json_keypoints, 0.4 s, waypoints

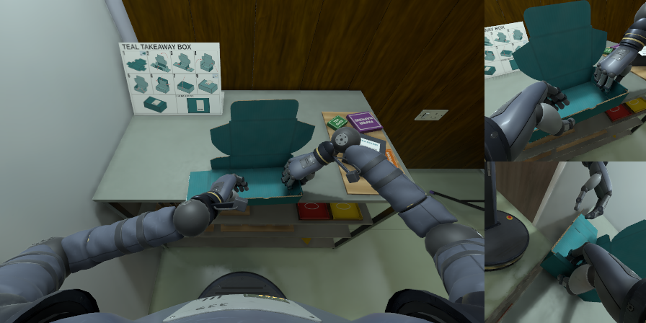R 456 -184 838, 0 0 -100, -17 98 0, 11, tips 16 37 122, 22 64 125, 4 62 125, -12 59 121, -28 63 109. L 390 -6 896, 11 -50 -86, -99 -1 -12, 28, tips 15 -25 125, 21 -69 125, 4 -69 125, -13 -69 122, -27 -71 109. Base. Head 0 54. Camera 123 0 1438, 59 0 -81, 0 -100 0
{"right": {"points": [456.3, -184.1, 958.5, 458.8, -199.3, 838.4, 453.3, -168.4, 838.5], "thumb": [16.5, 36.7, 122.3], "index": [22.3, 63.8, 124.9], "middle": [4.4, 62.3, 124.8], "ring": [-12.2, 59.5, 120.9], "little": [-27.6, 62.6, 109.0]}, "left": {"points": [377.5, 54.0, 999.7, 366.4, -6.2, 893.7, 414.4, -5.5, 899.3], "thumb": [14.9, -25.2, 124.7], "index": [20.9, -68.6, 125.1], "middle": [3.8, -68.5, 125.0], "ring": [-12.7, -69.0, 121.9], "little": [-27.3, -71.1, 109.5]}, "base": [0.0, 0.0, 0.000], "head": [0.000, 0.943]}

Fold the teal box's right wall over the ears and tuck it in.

{"right": {"points": [457.4, -184.2, 958.4, 458.7, -193.8, 838.3, 455.3, -174.0, 838.4], "thumb": [13.6, 64.7, 109.2], "index": [20.4, 42.3, 116.0], "middle": [4.9, 52.5, 119.5], "ring": [-11.3, 53.4, 118.9], "little": [-27.7, 62.1, 109.0]}, "left": {"points": [382.6, 53.8, 958.0, 370.1, -6.4, 852.0, 418.7, -5.3, 856.9], "thumb": [15.0, -24.2, 123.6], "index": [20.9, -68.6, 125.0], "middle": [3.8, -68.6, 125.0], "ring": [-12.6, -69.5, 121.8], "little": [-27.4, -71.3, 109.5]}, "base": [0.0, 0.0, 0.001]}
